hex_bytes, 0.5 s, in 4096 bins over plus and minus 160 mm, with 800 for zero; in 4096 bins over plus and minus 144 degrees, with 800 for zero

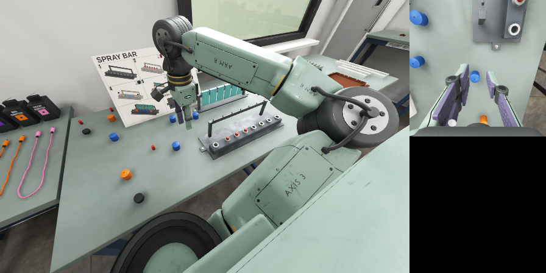R -66 323 362, 1 100 0, 49 0 -87, 30. Base. Camera 454, 0 74 67, 100 0 0

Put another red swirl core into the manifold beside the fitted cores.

2D4620909800800800C07800800800
